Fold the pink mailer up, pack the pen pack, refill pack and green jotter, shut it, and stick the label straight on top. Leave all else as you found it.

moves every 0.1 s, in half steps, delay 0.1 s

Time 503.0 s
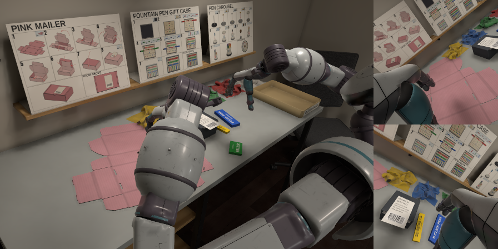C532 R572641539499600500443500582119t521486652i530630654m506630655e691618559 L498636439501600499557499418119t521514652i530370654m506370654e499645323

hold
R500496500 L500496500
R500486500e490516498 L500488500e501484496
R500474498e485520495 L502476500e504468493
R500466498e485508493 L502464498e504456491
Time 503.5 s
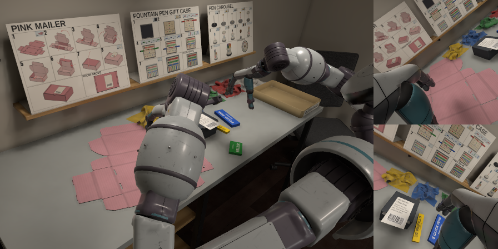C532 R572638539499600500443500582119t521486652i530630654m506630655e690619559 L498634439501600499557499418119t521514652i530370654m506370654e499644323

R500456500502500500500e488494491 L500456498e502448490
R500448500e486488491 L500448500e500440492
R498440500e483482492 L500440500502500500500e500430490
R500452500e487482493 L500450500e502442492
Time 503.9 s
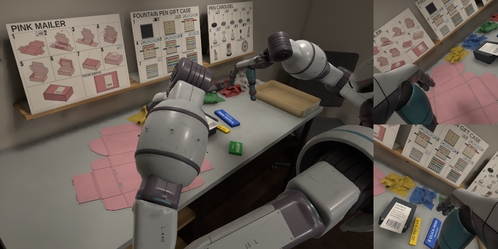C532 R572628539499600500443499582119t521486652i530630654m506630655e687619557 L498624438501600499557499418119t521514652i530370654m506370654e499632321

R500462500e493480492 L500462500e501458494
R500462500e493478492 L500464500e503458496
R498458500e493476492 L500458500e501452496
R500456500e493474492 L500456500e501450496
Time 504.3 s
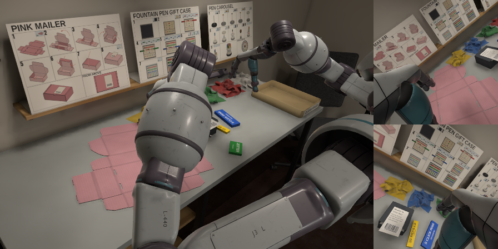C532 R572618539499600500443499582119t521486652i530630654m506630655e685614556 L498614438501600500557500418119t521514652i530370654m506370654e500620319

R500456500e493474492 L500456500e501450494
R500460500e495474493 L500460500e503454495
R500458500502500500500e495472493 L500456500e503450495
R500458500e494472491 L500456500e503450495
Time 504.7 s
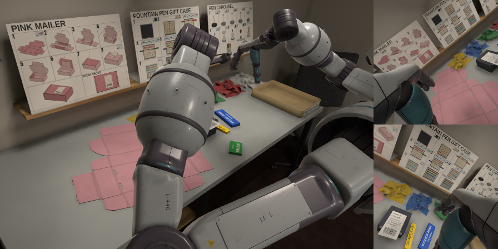C532 R572609539499600500443499582119t521486652i530630654m506630655e684608554 L498605438500600500557500418119t521514652i530370654m506370654e500609318

R500456498e494472491 L500456500e503450495
R500458500e494470491 L500458500e503450495
R500460500e496474491 L500460500e504450493
R500464500e494478489 L500464500e504452493
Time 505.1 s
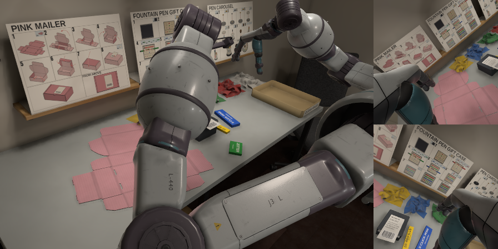C532 R572598539499600501443499582119t521486652i530630654m506630655e682601551 L498594438500600500557500418119t521514652i530370654m506370654e501594316

R498464500e495480487 L500464500e506452493
R498472500e497482483 L500470500e506456493
R500484500e499492484 L500482502500500500500e506468493
R500500500498500500500e495510487 L500496502
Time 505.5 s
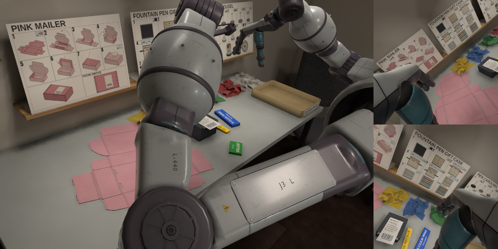C532 R572592539499600501443499582119t521486652i530630654m506630655e682597549 L498588438500600500557500418119t521514652i530370654m506370654e502586315

R500506502e493516492 L498504502
hold
L500496500500500500500
hold
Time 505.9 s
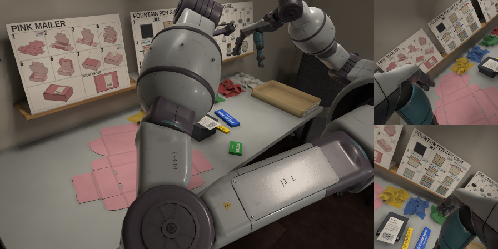C532 R572593539499600500443500582119t521486652i530630654m506630655e681600547 L498589439501600500557499418119t521514652i530370654m506370654e502585315

hold
B500501500
B499503500
B499505499
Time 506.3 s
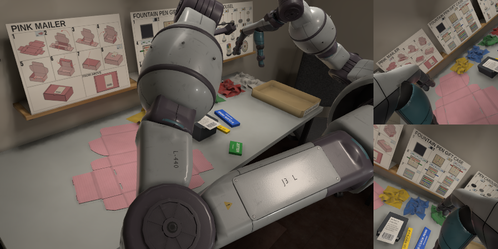C532 R571593539499600500443500582119t521486652i530630654m506630655e681599547 L498588438501600499557499418119t521514652i530370654m506370654e502585314

B498508499
R498498498 B497510499
B497513498
B497515498
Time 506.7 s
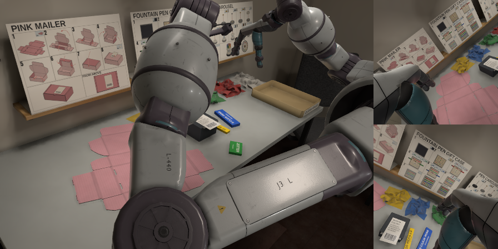C532 R569593536499600500444499583119t521486652i530630654m506630655e678599543 L495588436501600499557499418119t521514652i530370654m506370654e498585311

B496517498
B495519497
B495522497
B494524497
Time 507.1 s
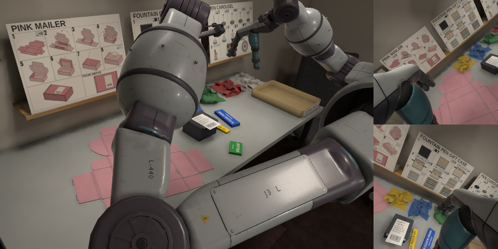C532 R565593531499600500444500583119t521486652i530630654m506630655e675599539 L491589432501600499556499417119t521514652i530370654m506370654e494585308

B494526497
B493528496
B493529496
B493531496
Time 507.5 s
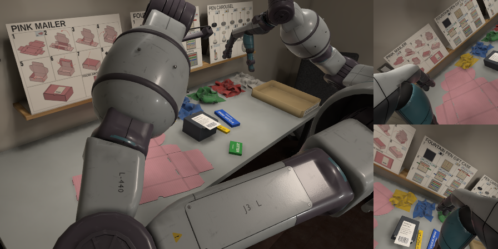C532 R559593523499600500445499584119t521486652i530630654m506630655e669599530 L483588424501600499555499417119t521514652i530370654m506370654e485584301

B493533496
B492534495
B491535495
B491536495
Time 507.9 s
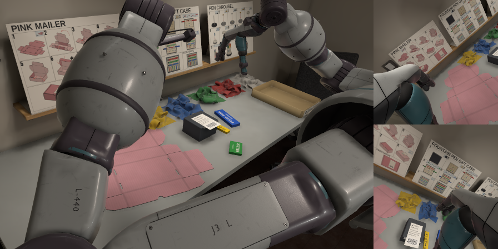C532 R550593513499600500446500584119t521486652i530630654m506630655e661599519 L473589416501600499554499416119t521514652i530370654m506370654e474584293

B491537495
B491538495
B491539495
B491540495
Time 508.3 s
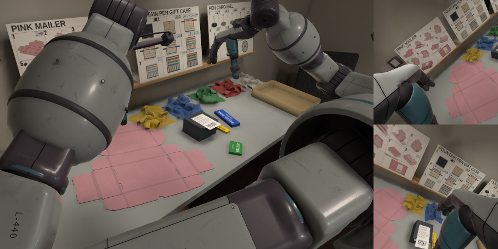C532 R540593501499600500448499585119t521486652i530630654m506630655e649599504 L461588405501600499552499415119t521514652i530370654m506370654e459584281

B491540495
B490540495
B490540495
B490540495
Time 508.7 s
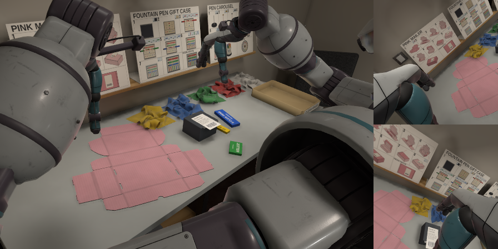C532 R530593491499600500449499586119t521486652i530630654m506630655e642599494 L451589396501600499551499414119t521514652i530370654m506370654e448584273

B491540495
B491539495
B491539495
B491538495
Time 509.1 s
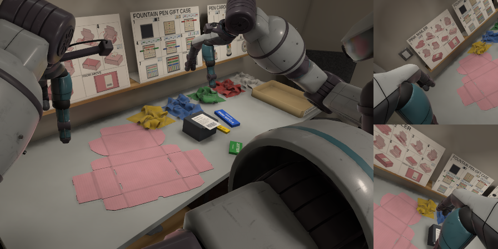C532 R519593478499600500450499587119t521486652i530630654m506630655e628599478 L437589385501600499550499413119t521514652i530370654m506370654e431585260

B491537495
B491536495
B492535495
B492534495
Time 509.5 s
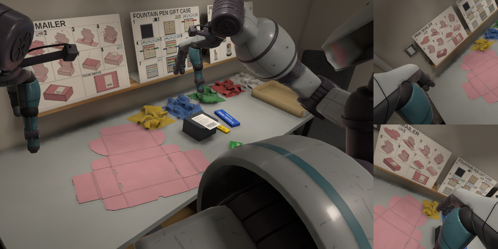C532 R509593468499600500452499588119t521486652i530630654m506630655e619599466 L426588376501600500548499413119t521514652i530370654m506370654e418584252

B492532496
B493531496
B493529496
B494527496
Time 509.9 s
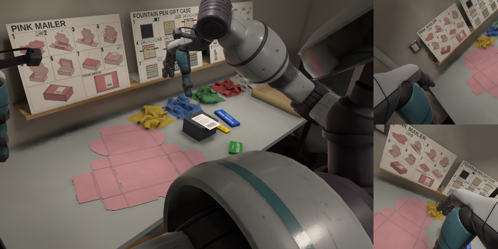C532 R502593461499600500453499588119t521486652i530630654m506630655e612599458 L418588369501600500548499412119t521514652i530370654m506370654e410585246

B494525497
B494524497
B495522497
B496519498
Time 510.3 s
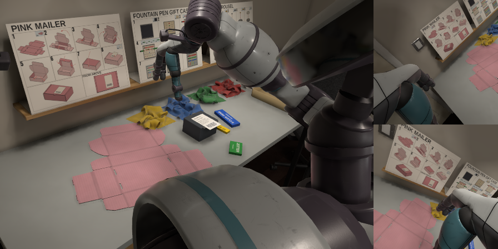C532 R495593454499600500454499589119t521486652i530630654m506630655e605599450 L410588363501600499547499412119t521514652i530370654m506370654e400585240

B496516498
B496514498
B497512498
B498510499
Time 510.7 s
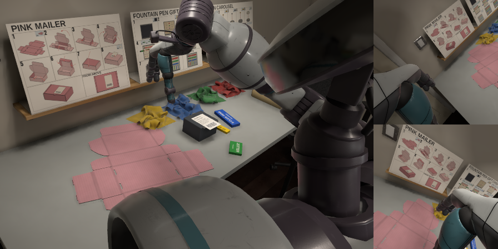C532 R490593449499600500454499589119t521486652i530630654m506630655e600599444 L405588359501600500546499411119t521514652i530370654m506370654e393585236

B498508499
B499505499
hold
hold
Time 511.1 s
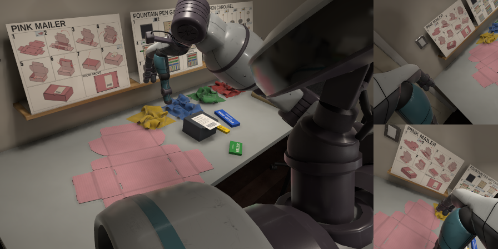C532 R489593448499600500454499589119t521486652i530630654m506630655e598599442 L403589358501600500546499411119t521514652i530370654m506370654e391585235

hold
Li499500500m500503500
Li497500500m500524497
Li494500500m501558479
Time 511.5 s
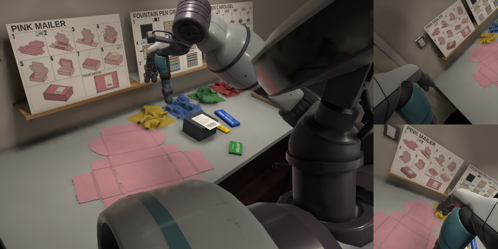C532 R489593448499600500454499589119t521486652i530630654m506630655e599599442 L403588358501600499546499411119t521514652i529370654m506378654e391584235

Li493500499m502567450
Lm502546446
Lm502517463
hold
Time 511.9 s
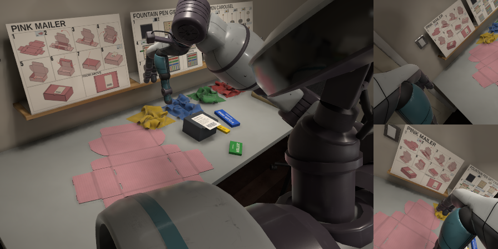C532 R489593448499600500454499589119t521486652i530630654m506630655e598599442 L403588358501600500546499411084t521514652i522374654m508445598e391585235

Lm500501495
Lm500500498
Le499510506
Le498524512
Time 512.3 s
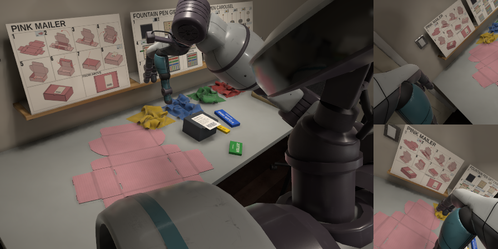C532 R489593448499600500454499589119t521486652i530630654m506630655e598599442 L403588358501600499546499411083t521514652i522374654m508446593e391585235

Le498532518
Le498534520
R501506504500496500500t500502501i500498501m500498500 L505506505t500498501i499502501e497538526
R503528515500480500500t500505501i500495501m500494500e545490501 L528524524500500500500t500495501i500506500e494530538
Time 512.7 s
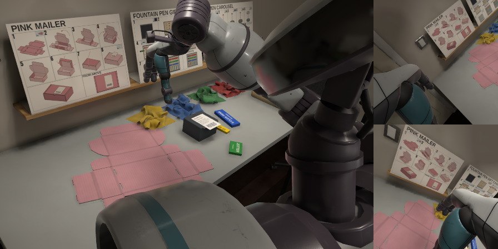C532 R489593448499600500454499589119t521486652i530630654m506630655e598599442 L403589358501600500546499411083t521514652i522375654m508446593e391591238

R505542527500466500500t500508501i500492501m500491500e570492498 L551538547t500492501i500509500e489516545
R510556539498458500500t500510501i500491500m500490500e570514490 L567548561502500502500t500489501i500510500e489526563
R511568545498450500500t500510500i500490500m500490500e563538482 L578558569504500503500t500488501i500509500e491546584
R509572547500444502500t500510500i500490500m500490500e552554478 L581564574i500510500e496560599
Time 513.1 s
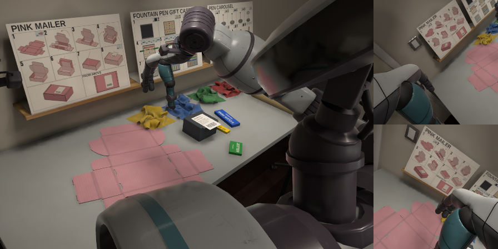C532 R490602454501600500432500574102t522497653i530619655m506620654e609599442 L415597369500600501546501411067t522503655i522386655m508446593e389597249

R507574546500444502500t500510500i500490500m500489500e543552478 L583566574504500501500t500495499i500510497
R507572546500444502500t500511500i500490500m500489500 L583564574t500494499i501511491
R509572547500444502500t500511500i500489500m500489500 L583564574504500501500t500492500i502510486
R511572547500444502500t500510500i500489500m500489500 L583564574t500492497i503509484
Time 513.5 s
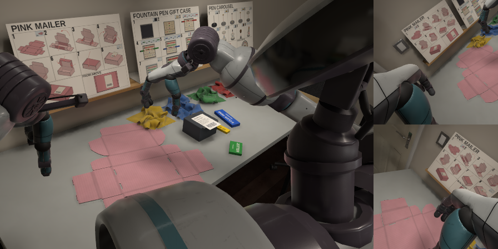C532 R491618464501600500408501539076t522510653i530606655m506606654e618608438 L433611385499600503546503411050t522494653i522401648m508446593e390612273

R511574547498444500500t500510500i500489500m500489500 L585564573504502503500t501490491i501503492
R508572549498444500500t500509500i500489500m500489500 L583564574t502489485i501502495
R507572546500444500500t500509500i500489500m500489500 L583564574504500501500t502490483
R507572544500446500500t500509500i500494500m500490500 L583566574504500501500t500490497i501506498m500500499
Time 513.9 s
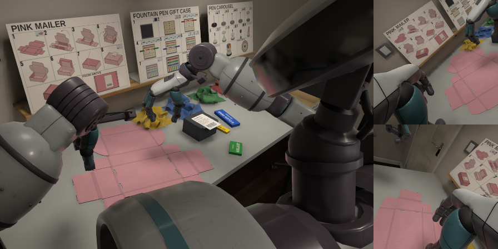C532 R493634474501600500400501497049t522522653i530591655m506592655e618613436 L451625402498600504545505411033t524480642i525407636m508446593e398627296

R508574542500448500500t500510500i500494500m500495500 L583566574t499504505i499500500m500500499e553548578
R506576538500456500500t500501500m500499500 L583564572504502501500t500501497m500500501e554542573
R504576529500466498500t501510498i500489498m500495499 L583564574t501500492i500497500m500500501e559542569
R503578517502478498500t500501500i500499500m500498500 L581566574504500501500i500499500e562542566
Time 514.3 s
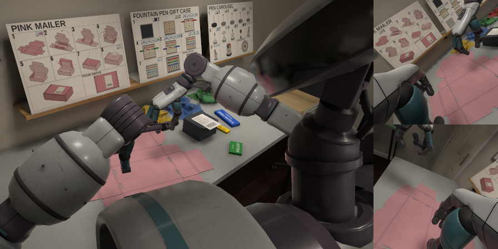C532 R495650483501600500408500462034t522530653i530584655m506585655e609616436 L470639418497600506545507411030t524478638i524408635m508446593e410637314

R500576508502490498500t500505499i500498499 L581564572505500503500e563538560
R502562500t499499501i500504501 L574568564e560536547
R500528500m500501500 L560576553504500501500e550534527
R500506500 L537584536e535532501
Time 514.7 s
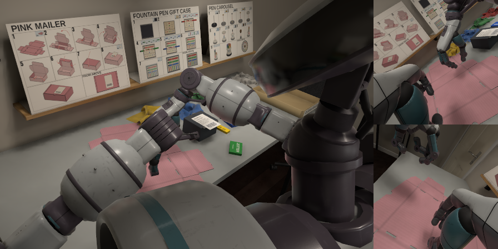C532 R495665485501600500411501455029t521533653i530582655m506583654e605621434 L488656434495600508545509411029t524476633i525408635m508446593e426647330

L515588515e517532477
L502574502e507526469
L496540497
hold
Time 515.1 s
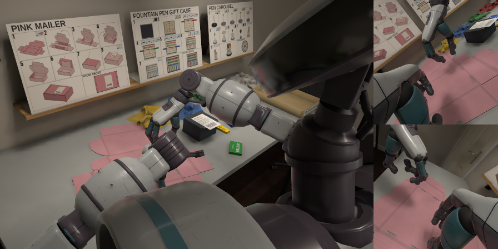C532 R495665485502600501411502455030t521533654i530583655m506583654e605621434 L491670436495600508545510411029t524476633i525408635m508446593e429652327

hold
hold
hold
hold
L498500502
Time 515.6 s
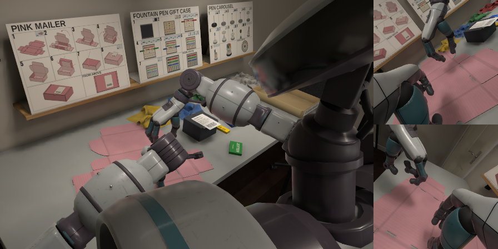C532 R495665485502600501411502455030t521533654i530583655m506583654e605621434 L490670436495599509545510411029t524476633i525408635m508446593e429652326

hold
L498500500
hold
hold
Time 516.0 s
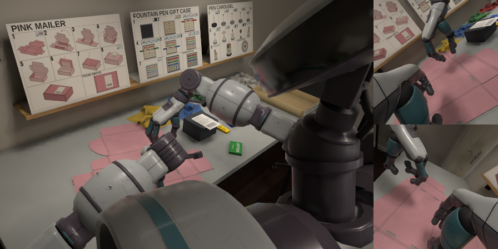C532 R495665485502600501411502455030t521533654i530583655m506583654e605621434 L490671436495599509545510411029t524476633i525408635m508446593e429652326

R480522486 L500524492
R459544471 L499548484
R450556465 L498560479
R451548469 L495554483e495512466
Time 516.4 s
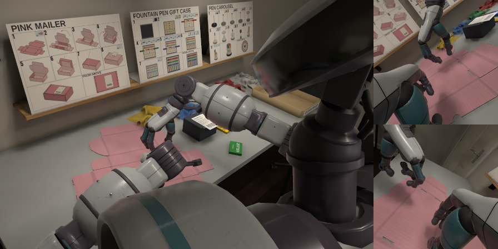C532 R488673480502600500411502455030t521533654i530583655m506583654e600625433 L490679433495599509545510411029t524476633i525408635m508446593e429655320

R466544477 L497548485e494508472
R479540483 L500538492e498508479
R491534492 L503532496
R498528500 L500526498
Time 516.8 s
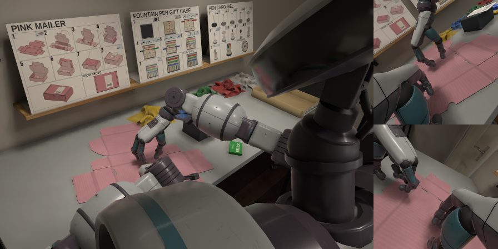C532 R483681476502600501410502455030t521533654i530583655m506583654e597628431 L489687431495599509545510411029t524476633i525408635m508446593e429657316

R500526500 L500522500
R500524500 L500520500
R500520500 L500514500
hold
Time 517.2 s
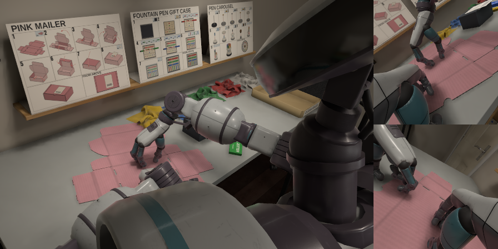C532 R482684476501600501410501455029t521533654i530581654m506583654e596630430 L490691431495599509545510411028t524475632i525408635m508446593e430658315

Ri500503501
Ri500504501 Lt500502502
R504520501
R502526500t501500499i500505501 L497504504
R500532502 L496504507t500503502
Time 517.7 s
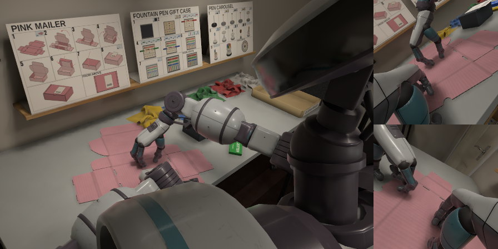C532 R482684476501600500410501456029t521533653i530581654m506583654e596630430 L490691431496600509545510411028t524475632i525408635m508446593e430658315

Ri501506501 L493504513
L490504518
R504532499t501503500i500503501 L490506518
R505530495t501507499i500499500m500499500 L493506515
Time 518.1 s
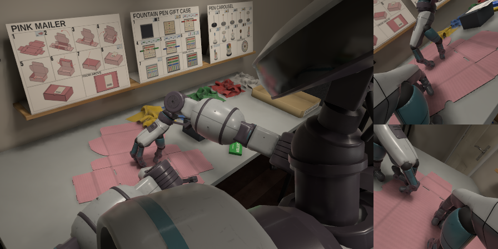C532 R482684476501600501410501455030t521531653i530580653m506583654e595630430 L489690433496600509545510411030t524477634i525408635m508446593e430658316

Rt501512498i500496500m500497500 L493506513
R505532497t502514497i500494499m500496499 L493506515t500499501
L491506514
R508530500t500504499i500499500m500501500 L491506512t499499501e493494505
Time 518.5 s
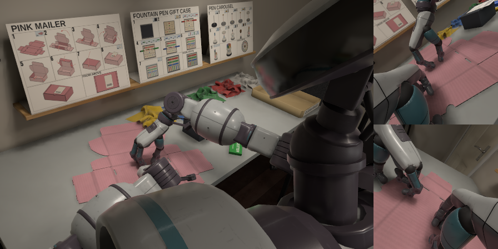C532 R481684475500600501410500456015t522542651i529577652m506579653e596631429 L488690435496600509545510411030t524477634i525408635m508446593e430658317

Rt499497501i501502501 Lt499499500
Rt499494502i501504502m500503501
R510528502501498496500t499493502i501504502 L494508509t499497499
Rt499492502i501504502m500502501
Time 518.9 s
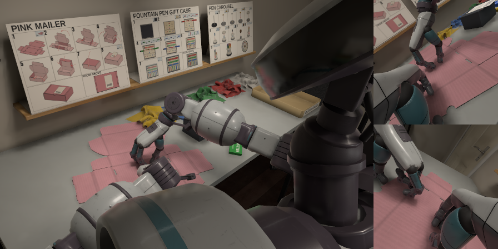C532 R481684475500600500410500456015t522543651i529577652m506580653e596631429 L488690435496600509545510411031t524478635i525408635m508446593e429657318

Ri501504502m500502501 Lt500497498
Rt500493502i501504502 L494504509t500496498
Rt500493502m500502501 L494500509
L494496509t500496498
Ri500505502 L494492509t500495497
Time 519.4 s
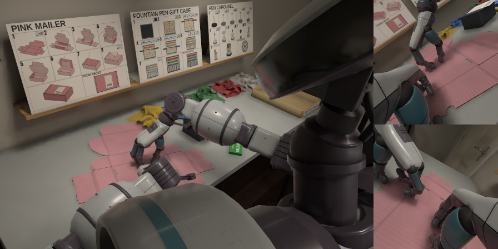C532 R482684475500600500410500456019t522540652i529578653m506581654e596631429 L488690435496600509545510411031t524478635i525408635m508446593e429657318

L494490511
L494490511
Rt500494501 L494492511t500495496
hold
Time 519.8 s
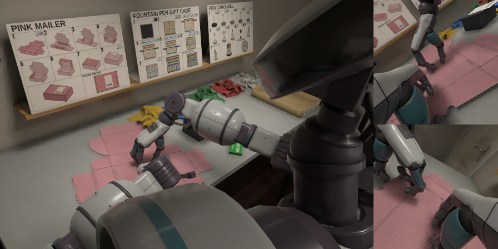C532 R482684475500600501410500455020t522540652i529578653m506581654e596631429 L487688435495599509545510411030t524477635i525408635m508446593e429656318

Lt500494496
hold
L496498511
L495492513t499495496
